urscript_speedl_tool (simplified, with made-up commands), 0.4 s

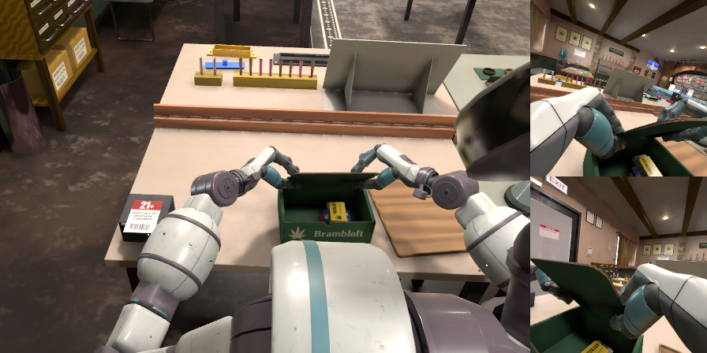R 256 750 896, -66 70 27, -24 -54 81, 2, tips 21 37 153, 30 59 154, 7 58 152. L 99 755 887, 81 57 15, -3 29 -96, 5, tips 20 -42 153, 27 -63 153, 7 -73 155. Base. Camera 1686, 2 65 76, 100 -3 0

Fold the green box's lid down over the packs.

right: speedl(in_tool([0.003, -0.001, -0.006, 0.00, 0.00, 0.00]), a=5)
right: rq_move(251)
right: set_thumb([0.007, -0.088, 0.032])
right: set_index([0.005, 0.048, 0.025])
right: set_middle([0.000, 0.036, 0.022])
left: speedl(in_tool([0.000, 0.000, 0.000, 0.00, 0.00, 0.00]), a=5)
left: rq_move(255)
left: set_thumb([0.000, 0.000, 0.000])
left: set_index([0.000, 0.000, 0.000])
left: set_middle([0.000, 0.000, 0.000])
set_base([0.000, 0.000, 0.000])
